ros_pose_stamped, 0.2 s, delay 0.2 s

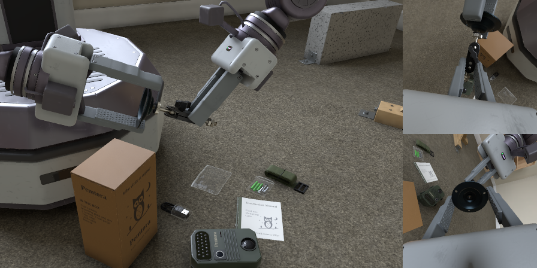R 445 80 330, 36 88 -32, 28 22 94, 69. L 470 135 304, -2 -68 -73, -92 29 -25, 19. Camera 873 -87 580, -72 43 -54, 49 87 5
right_pose: {position: {x: 0.4451, y: 0.0797, z: 0.3303}, orientation: {x: 0.225, y: 0.780, z: 0.581, w: 0.065}}
right_gripper: {position: 0.0687}
left_pose: {position: {x: 0.4695, y: 0.1346, z: 0.3043}, orientation: {x: 0.515, y: -0.775, z: 0.298, w: 0.210}}
left_gripper: {position: 0.0186}

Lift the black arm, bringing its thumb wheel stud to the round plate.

right_pose: {position: {x: 0.4455, y: 0.0786, z: 0.3310}, orientation: {x: 0.217, y: 0.778, z: 0.585, w: 0.068}}
right_gripper: {position: 0.0837}
left_pose: {position: {x: 0.4702, y: 0.1358, z: 0.3042}, orientation: {x: 0.517, y: -0.774, z: 0.299, w: 0.210}}
left_gripper: {position: 0.0082}
